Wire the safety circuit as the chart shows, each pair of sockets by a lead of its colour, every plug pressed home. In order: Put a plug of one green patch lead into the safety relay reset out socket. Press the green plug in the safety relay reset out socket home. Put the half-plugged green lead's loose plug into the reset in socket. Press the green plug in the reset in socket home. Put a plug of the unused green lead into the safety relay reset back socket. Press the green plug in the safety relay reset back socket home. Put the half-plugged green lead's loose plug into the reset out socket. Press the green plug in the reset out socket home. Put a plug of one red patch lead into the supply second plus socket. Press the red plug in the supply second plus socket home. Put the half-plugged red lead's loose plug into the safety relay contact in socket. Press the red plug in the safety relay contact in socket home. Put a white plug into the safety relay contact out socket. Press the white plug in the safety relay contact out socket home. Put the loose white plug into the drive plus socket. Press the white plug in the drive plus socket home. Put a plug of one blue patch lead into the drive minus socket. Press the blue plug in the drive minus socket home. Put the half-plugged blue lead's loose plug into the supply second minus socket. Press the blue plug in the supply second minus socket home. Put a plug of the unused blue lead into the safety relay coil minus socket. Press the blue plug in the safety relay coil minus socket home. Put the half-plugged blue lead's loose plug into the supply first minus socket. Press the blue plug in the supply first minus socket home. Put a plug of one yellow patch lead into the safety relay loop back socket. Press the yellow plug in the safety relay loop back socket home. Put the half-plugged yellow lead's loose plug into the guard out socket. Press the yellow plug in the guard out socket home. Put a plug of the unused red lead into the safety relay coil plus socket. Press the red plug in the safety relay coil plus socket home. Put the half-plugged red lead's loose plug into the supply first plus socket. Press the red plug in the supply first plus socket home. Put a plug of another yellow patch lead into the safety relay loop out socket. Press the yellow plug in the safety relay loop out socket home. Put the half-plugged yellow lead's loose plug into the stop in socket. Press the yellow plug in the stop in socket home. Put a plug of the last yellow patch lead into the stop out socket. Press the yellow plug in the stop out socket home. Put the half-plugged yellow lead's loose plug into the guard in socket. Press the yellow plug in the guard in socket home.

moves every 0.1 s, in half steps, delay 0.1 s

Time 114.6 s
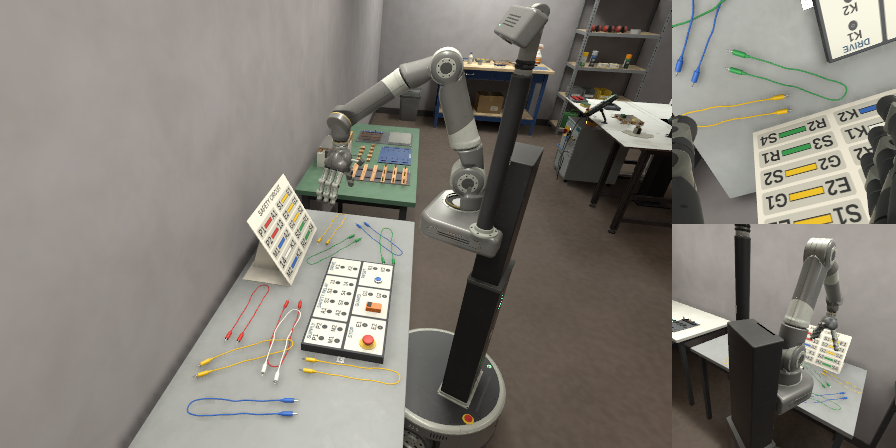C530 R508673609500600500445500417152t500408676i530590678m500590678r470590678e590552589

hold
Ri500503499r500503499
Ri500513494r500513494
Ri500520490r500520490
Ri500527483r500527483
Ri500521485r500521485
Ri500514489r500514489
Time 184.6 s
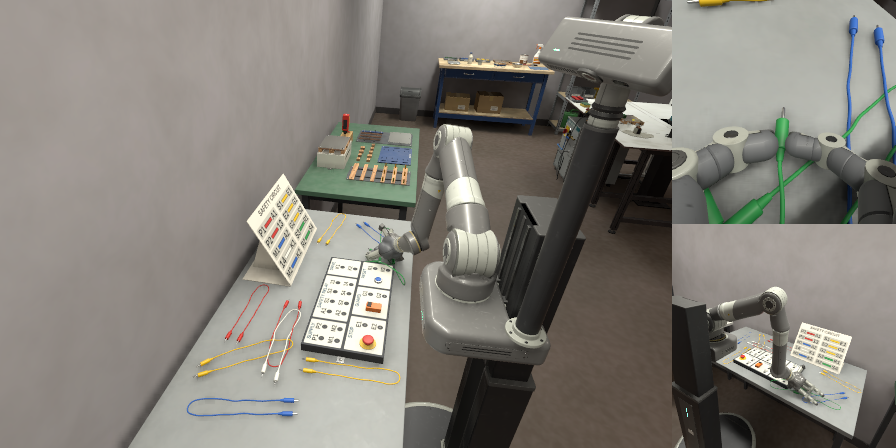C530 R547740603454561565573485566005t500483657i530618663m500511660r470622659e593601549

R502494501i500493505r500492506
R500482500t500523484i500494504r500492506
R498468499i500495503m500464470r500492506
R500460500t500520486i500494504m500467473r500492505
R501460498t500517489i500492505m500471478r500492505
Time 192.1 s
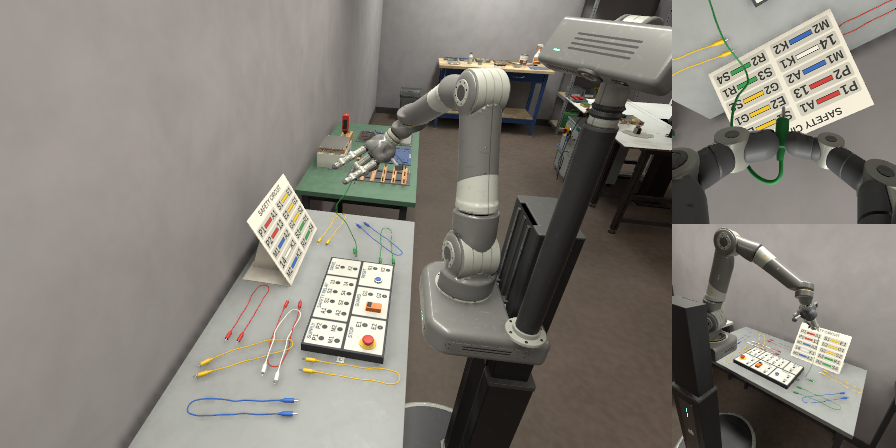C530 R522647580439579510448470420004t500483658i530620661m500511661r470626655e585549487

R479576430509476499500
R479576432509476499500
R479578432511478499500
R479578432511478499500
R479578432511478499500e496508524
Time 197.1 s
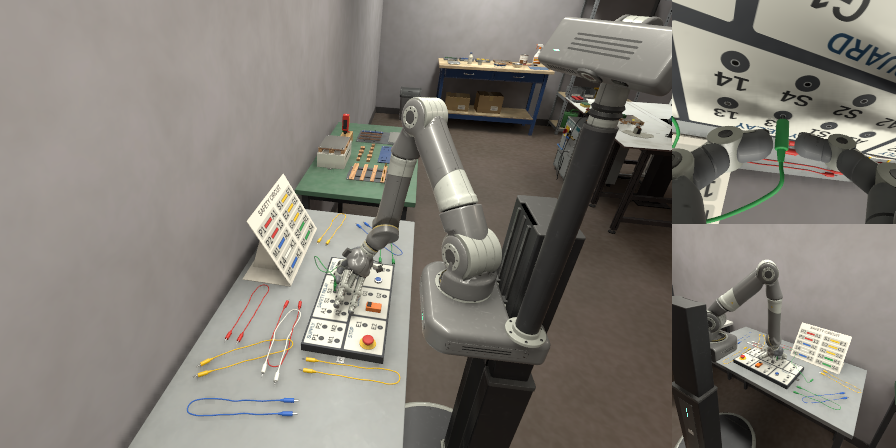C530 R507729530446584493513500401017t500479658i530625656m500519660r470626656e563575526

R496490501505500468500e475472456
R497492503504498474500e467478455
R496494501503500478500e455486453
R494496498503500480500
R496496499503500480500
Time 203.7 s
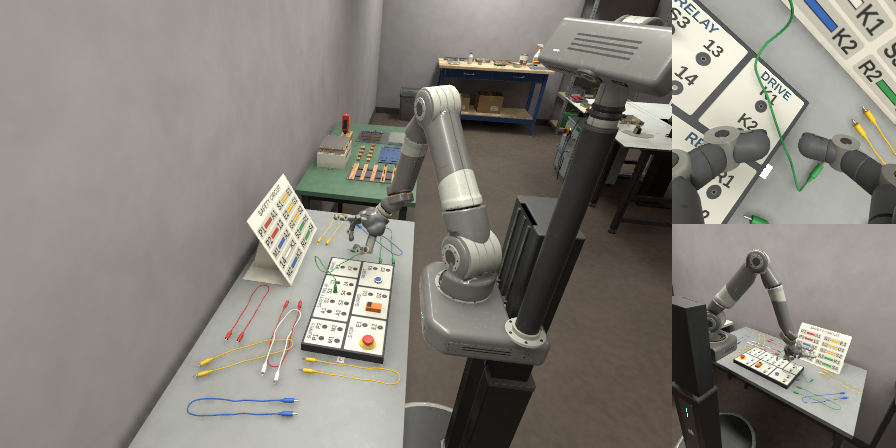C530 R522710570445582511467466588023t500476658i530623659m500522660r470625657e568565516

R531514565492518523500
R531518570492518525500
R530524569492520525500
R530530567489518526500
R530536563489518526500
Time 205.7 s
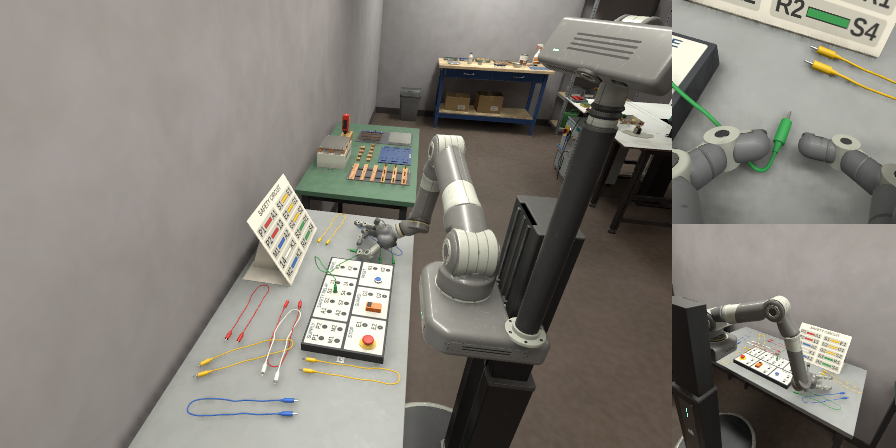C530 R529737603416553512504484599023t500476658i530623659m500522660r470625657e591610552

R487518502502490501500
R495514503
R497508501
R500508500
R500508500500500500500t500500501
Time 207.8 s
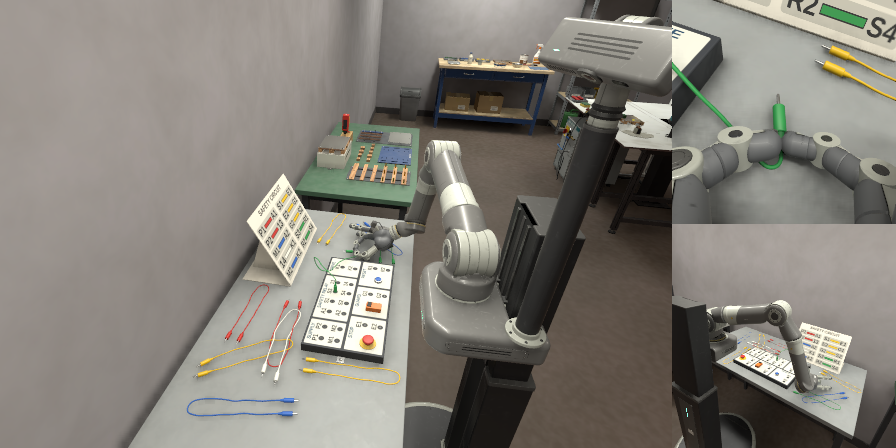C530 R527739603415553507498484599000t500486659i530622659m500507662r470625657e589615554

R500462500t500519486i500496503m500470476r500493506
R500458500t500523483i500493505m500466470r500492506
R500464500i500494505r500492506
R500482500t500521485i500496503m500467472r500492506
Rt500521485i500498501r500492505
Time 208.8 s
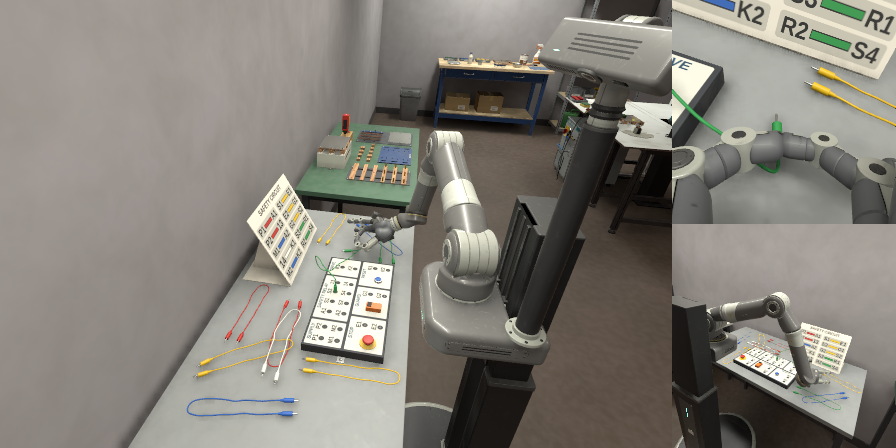C530 R527729603415553508499483599000t500489657i530604672m500505659r470604671e589606551

R510494508499492491500t500484502i500517487m500520502r500516489
R512516508499492491500t500485503i500510492m500520504r500512491
R508522507499494491500t500490502i500509493m500513503r500508494
R502518501498496493500t500496501i500506495m500504501r500506496
R500508500t500499500i500505496
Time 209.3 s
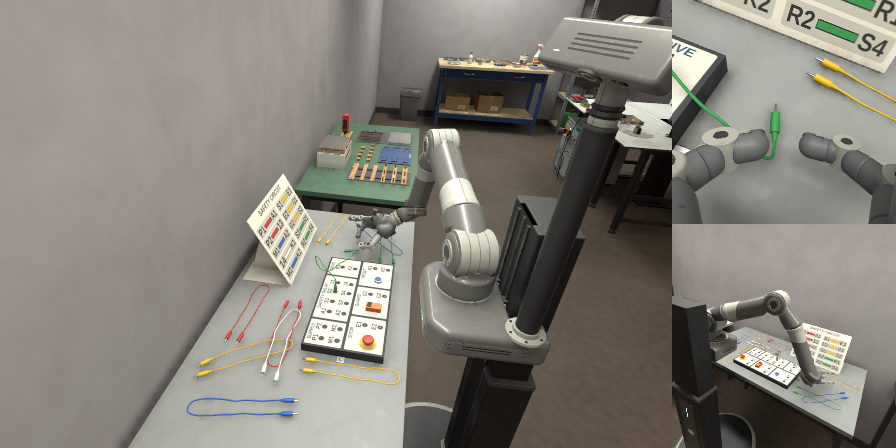C530 R529729605420560502491485598026t500474657i530617664m500524660r470621660e585604550

R502502501t500501500i500505496m500499500
hold
Ri500504496m500498500
R494504498t500501501
R482518498i500504496
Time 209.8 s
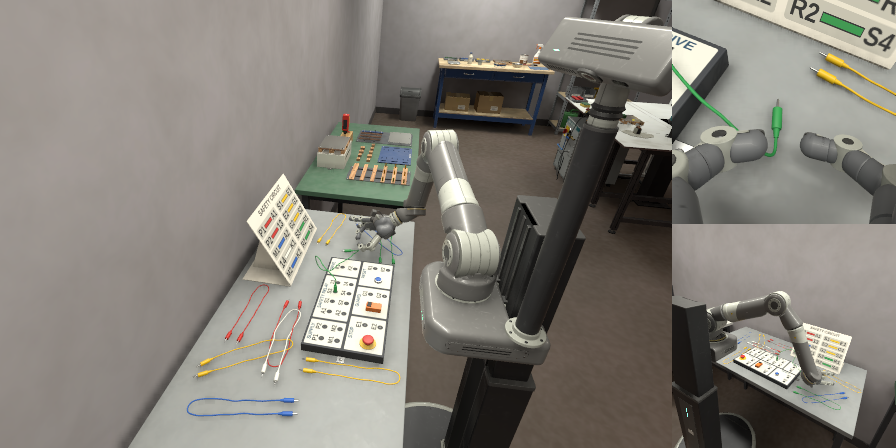C530 R530731605421561501490485598026t500474657i530622660m500523660r470624658e584605551

R472532497t500501500
R470534496t500502500m500499500
R473526497503500499500
R480522497t500501500
R486518497
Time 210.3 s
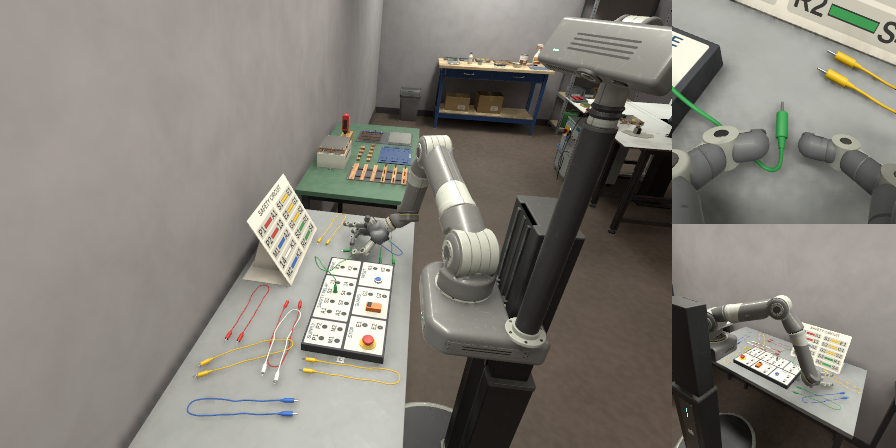C530 R523738604421561501490485598023t500476658i530621660m500522660r470624658e581610552

R494512500
R497508501
hold
hold
Rt500504501i500503497m500495500
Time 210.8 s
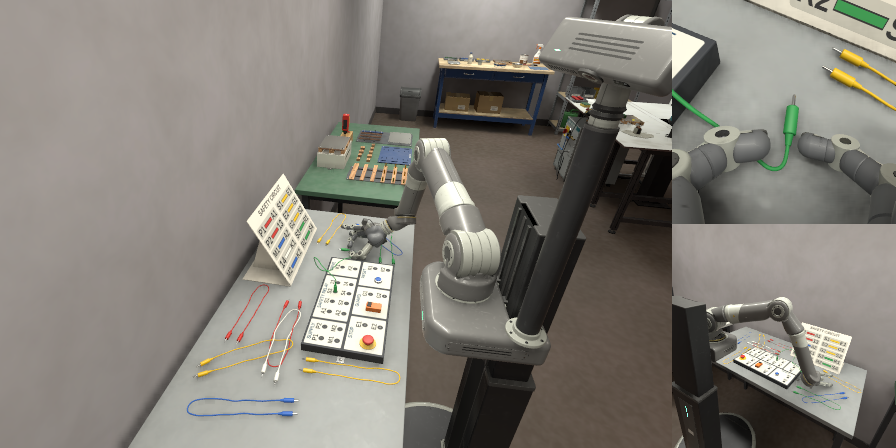C530 R521740604421561501490485598022t500477657i530621660m500522660r470624658e580613553

hold
Rm500495500
Rt500504500m500495500
Rm500495500
Rt500504500m500495500
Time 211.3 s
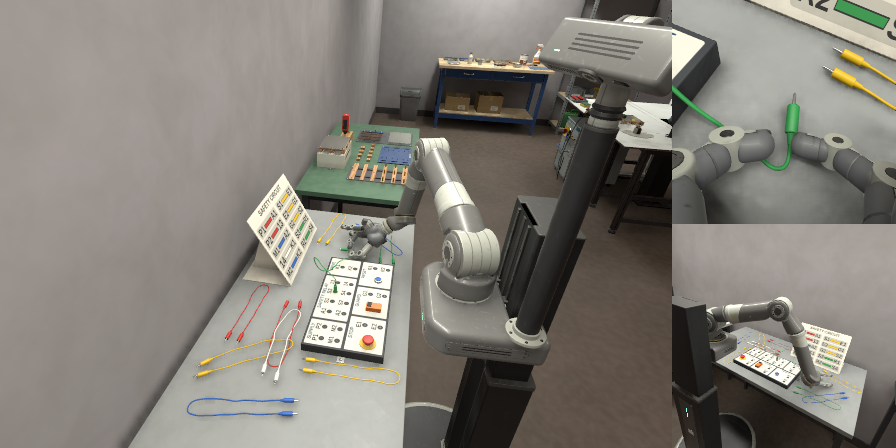C530 R521740604421562501490485598012t500480658i530620661m500515660r470624658e579613553

Rt500504500m500495500
Rt500504500m500495500
Rt500504500m500495500
Rt500504500m500494500
Rt500504500m500494499
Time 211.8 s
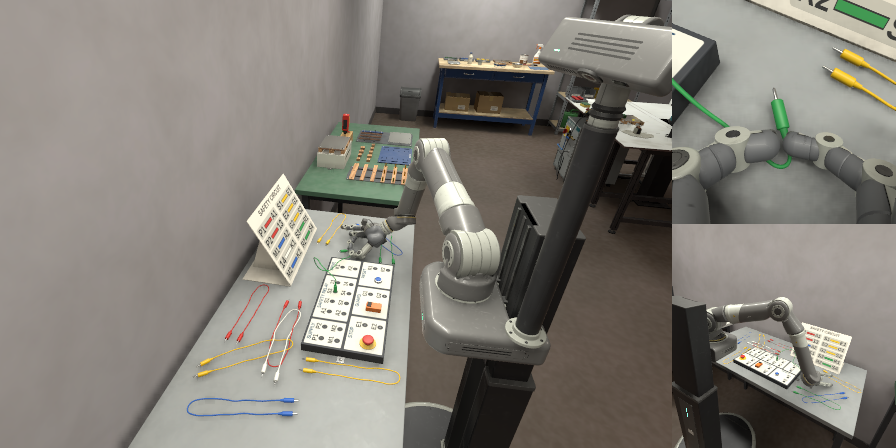C530 R521740604421561501490485598000t500485658i530620661m500508661r470624658e579613553

Rt500504500m500495499
Rt500505500
Rt500505497i500503497m500490494r500500499
Rt500513491i500500499m500477483r500497503
Rt500521484i500497503m500466470r500494505
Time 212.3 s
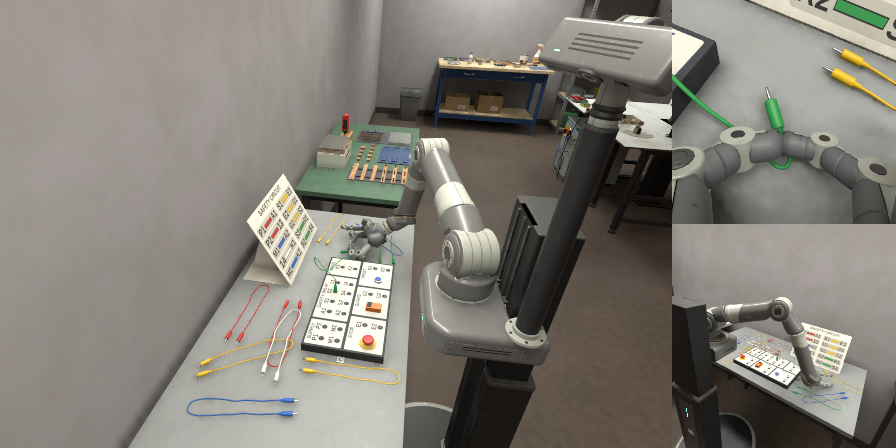C530 R521740604421561502490485598000t500488657i530619662m500505661r470621660e579613553

R502502501t500522484i500495504m500465469r500492506
R503494499t500521485i500494504r500491507
R501486498t500519487i500494504m500468473
R500474500i500494504m500467472r500492506
R500462500t500520486i500493504r500493505
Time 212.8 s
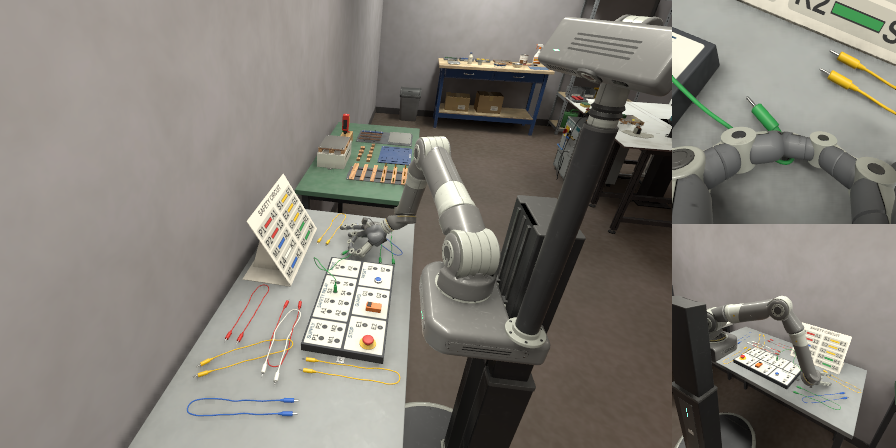C530 R521738604421561502490484598000t500489657i530611668m500505660r470613667e580611553

R500456500i500493504m500466471
R499460497t500521485i500494503m500466470
R501478498i500494503r500499500
R500494500i500494503
Rt500514490i500494503m500477481r500499500
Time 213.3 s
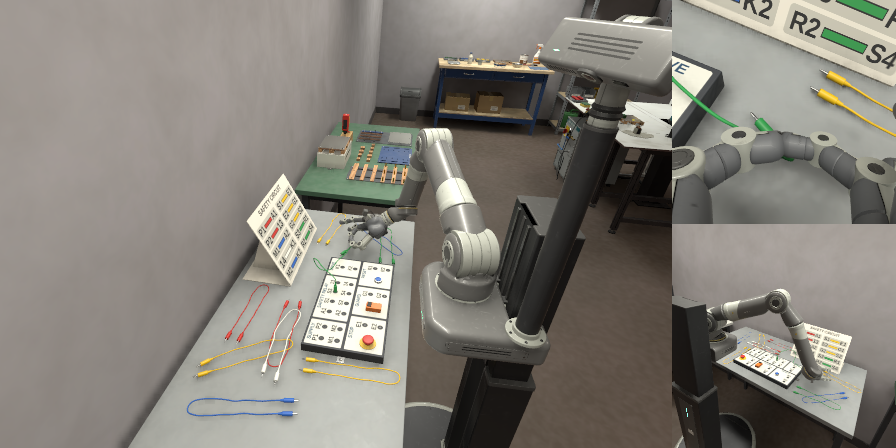C530 R521729604421562502490484598000t500489656i530601674m500505660r470606671e579604549

Rt500512492i500491504m500481484r500492505
Rt500510493i500491504m500483486
Rt500509493i500491504m500483486r500491505
Rt500505496i500491503m500489491r500492504
Rt500501498i500491503m500495495r500493503
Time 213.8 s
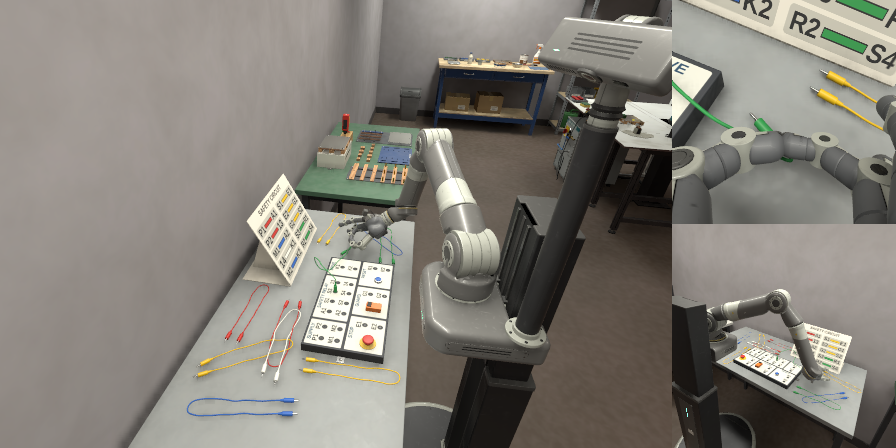C530 R521730604421561502490485598000t500489656i530589679m500505659r470597676e579604550

R500498500500496500500t500499499i500495502m500498497r500496502
R499490502501486498500t500494500i500512496m500504499r500509495
R501484504499474496500t500488501i500525488m500515501r500520488
R501480509499468496500t500485503i500535480m500519503r500528481
R504486512502466494500t500489502m500515502
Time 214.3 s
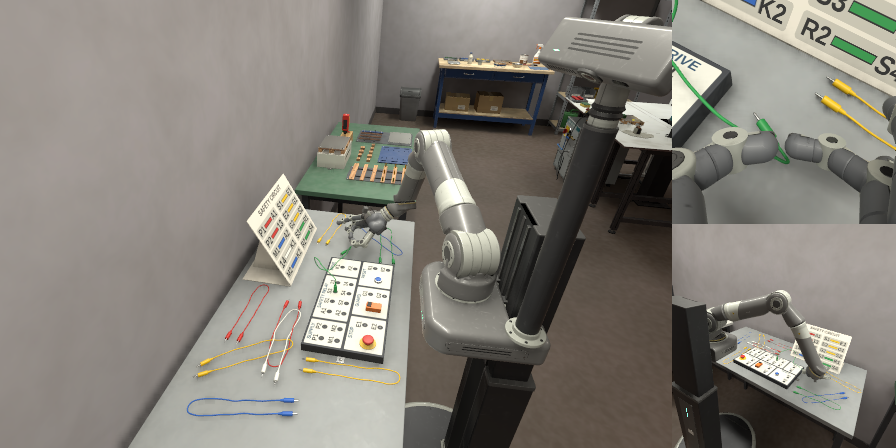C530 R521727604423563491476485596011t500481656i530600674m500515659r470606671e578605550

R504502512502464494500t500495501i500517488m500507501r500514489
R503514509500464494500i500509493m500501500
R502520507502466494500t500501500m500499500
R500518506504470495500
R497514501501478496500m500498500
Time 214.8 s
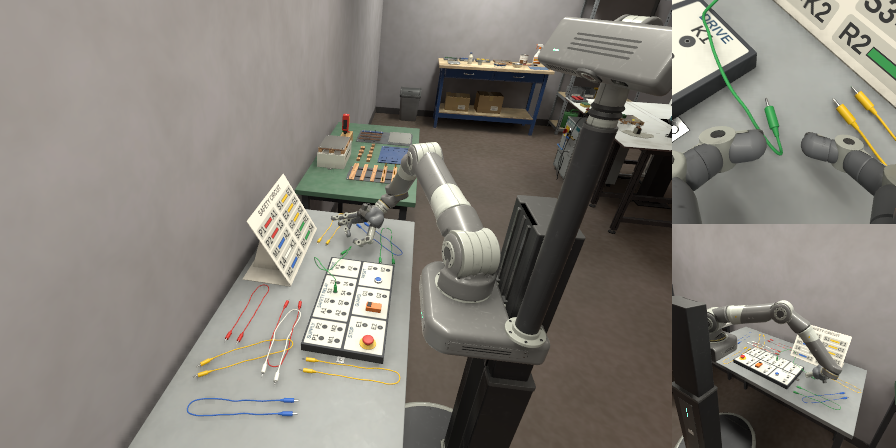C530 R523729606434567467445485582027t500474657i530623658m500524660r470624657e575617554

R498510499501486498500t500501501
Rt500501501
R500500500500498500500
Rt500501500
Rt500502500m500499500
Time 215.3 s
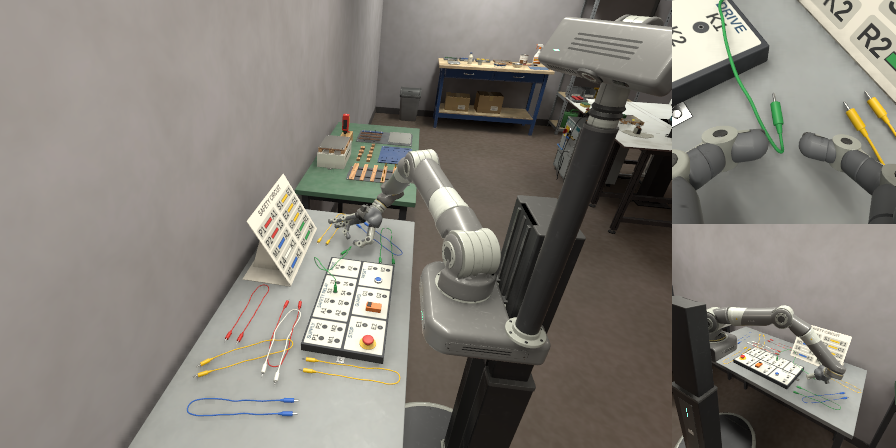C530 R522731606438568461437486576025t500475658i530623658m500523660r470624657e573624555

R500498500503498499500
R500492500509492497500t500501500
R498488499514486496500e490476492
R496484499517480493500e484472490
R497482497520478492500
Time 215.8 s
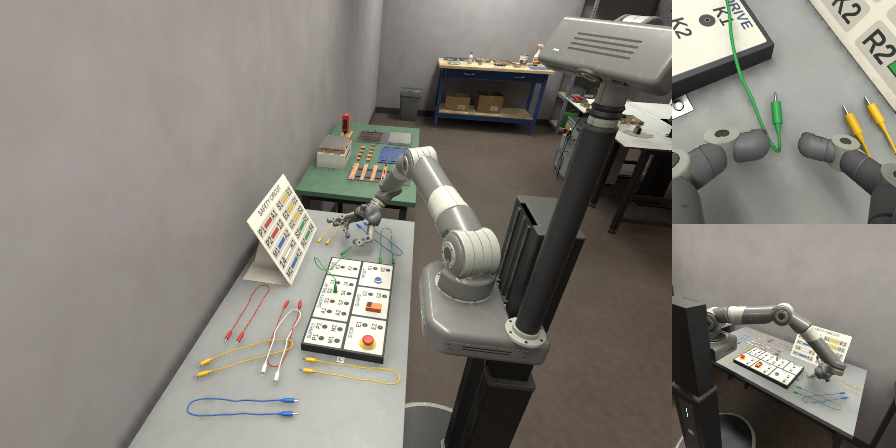C530 R522729607443573462431482570022t500476658i530623658m500522660r470624657e572621554

R493482496519476494500
R494482494517474493500
R494484494518476491500
R490486492515476492500
R491490490513476492500i500502498
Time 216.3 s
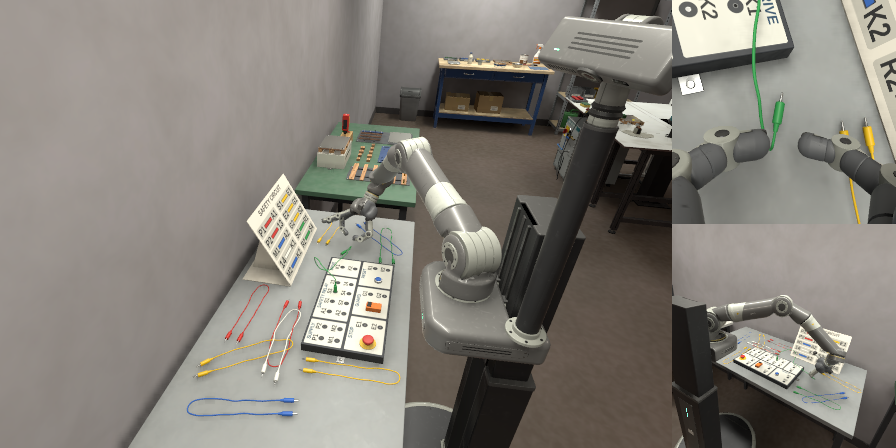C530 R521725605457583464416476548022t500476658i530623658m500522660r470624657e564612550

R492494491515470499500
R495496496525448515500
R500498500533426528500
R500500500535418533500e518498504
R500500500537416534500
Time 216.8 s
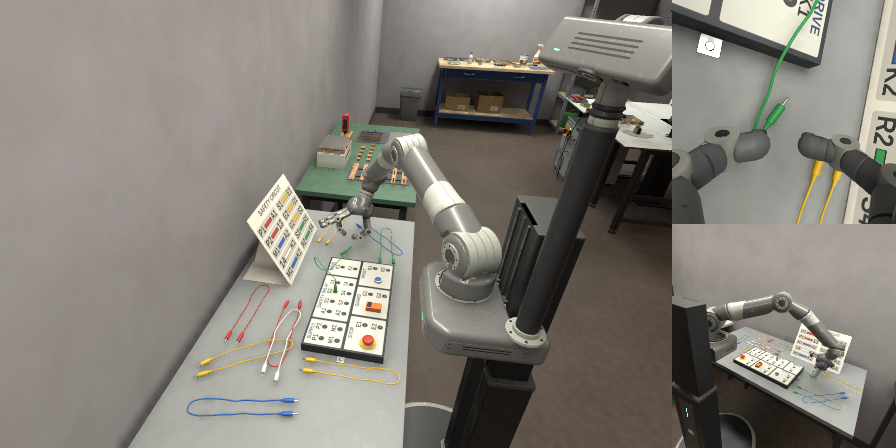C530 R520724604464586465409459495022t500476658i530623659m500522660r470624657e560609548

R500500500537414534500
R501500498535416533500
R500500500535416533500e523500508
R500500500535416533500
R502500501535416535500
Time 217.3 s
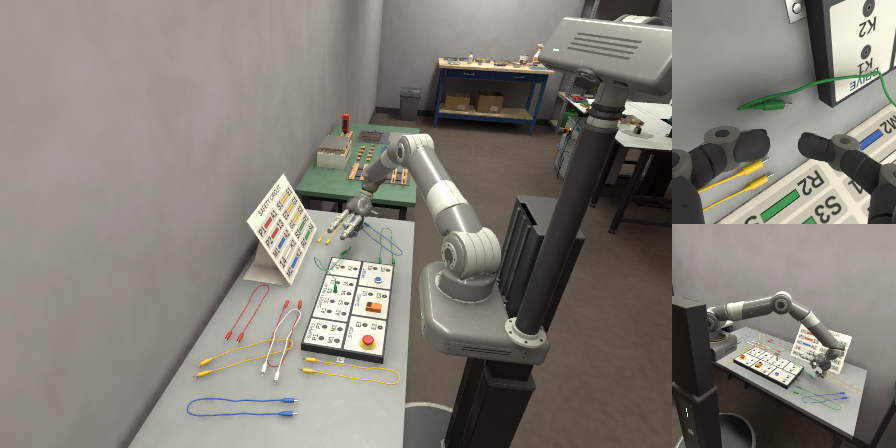C530 R520724604464586465462452420022t500476658i530623659m500522660r470624657e565608549

R498500499535416535500
R500500500537416534500e521500505
R499498497533424528500
R496498494523448512500
R489500490515468499500
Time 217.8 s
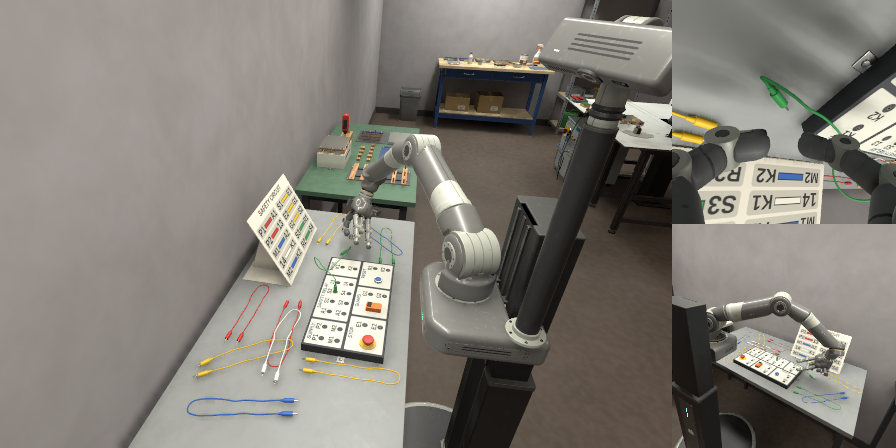C530 R520724604465587465542482411022t500476658i530623659m500522660r470624657e570609550

R485504487511474493500
R489508490511472491500
R490512492512470489500
R492514493510470489500e451502483
R494514494508472490500e447506482
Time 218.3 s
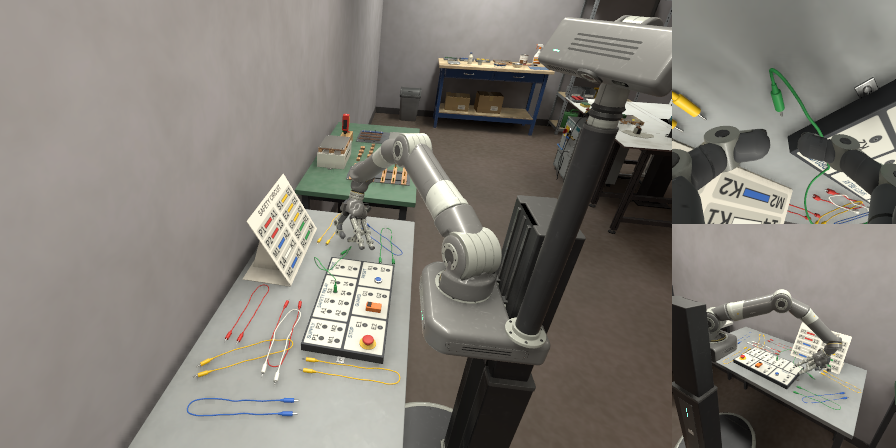C530 R517726601481593468565487425022t500476658i530623659m500522660r470624657e562607547

R495514496507474492500e453508484
R496512499506480494500e464508488
R498508499504486495500e475506492
hold
hold
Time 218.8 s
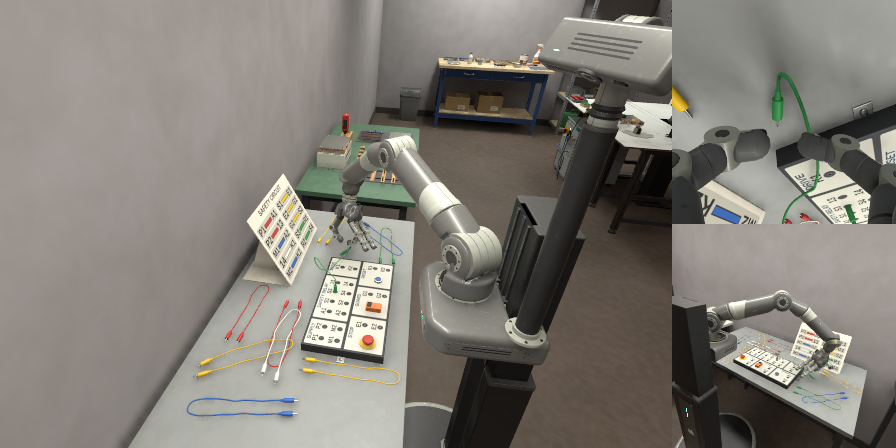C530 R516729601493595470578487438022t500476658i530623659m500522660r470624657e551609544

hold
hold
R500518500489502509500
R502538501477504518500
R506544506474506521500
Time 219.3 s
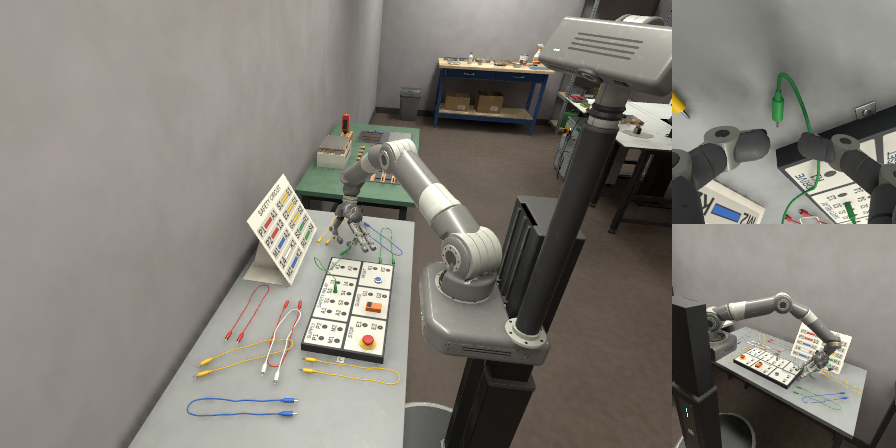C530 R516732600489593465577486438022t500476658i530623659m500522660r470624657e552612546

R504536506476506521500
R502528501476504521500
R504524501477504520500
R504518501485504512500
R502512501494502504500
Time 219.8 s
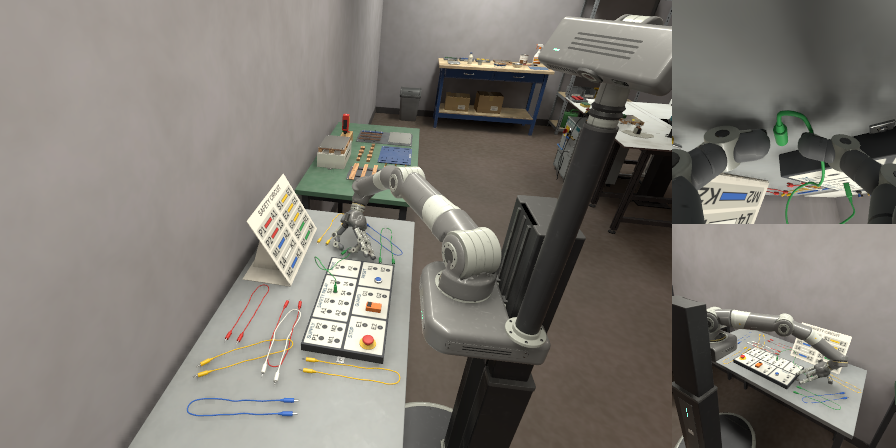C530 R517740601471579446577486438022t500476658i530623659m500522660r470624657e563638555

hold
hold
R501504498
R501504498500500500500
Rt500498501
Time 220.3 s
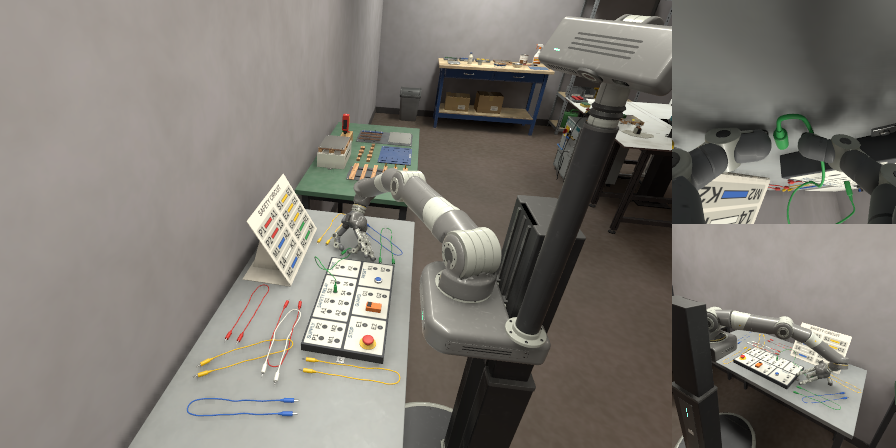C530 R517741601470578446577487438021t500477657i530623659m500522660r470624657e564642555

Rt500502501i500502498m500496500
Rt500503501m500495500
Rt500504501m500495500
Rm500495500
Rt500503501m500495500
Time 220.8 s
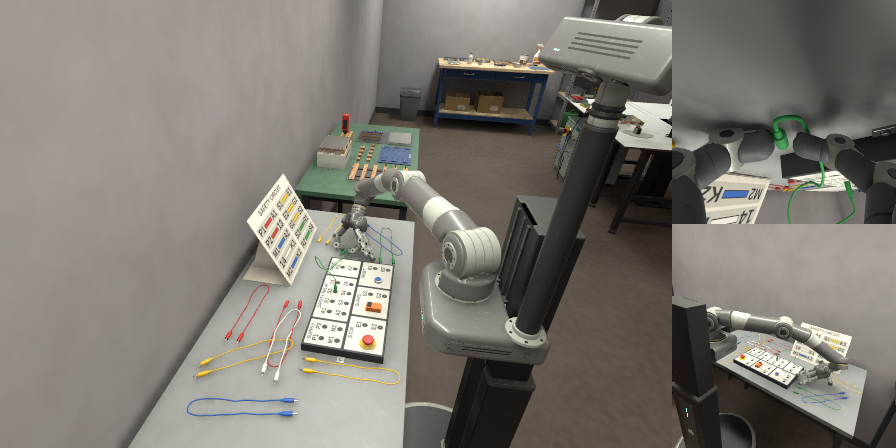C530 R516741601469578446577487438012t500481657i530622660m500516660r470624657e565642555

Rt500497501m500495500
Rt500497500m500495500
Rm500495500
Rm500495500
Rt500500501m500499499
